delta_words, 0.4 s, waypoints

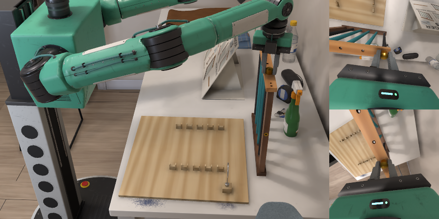R 297 633 1119, 0 100 1, 94 0 -34, 23. L 328 634 1371, 0 100 -1, 16 1 99, 22. Base. Camera 1757, -3 57 82, 100 5 0

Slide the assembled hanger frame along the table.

R left 1 ccw 1 open 15 L right 0 ccw 1 open 10 B500500500
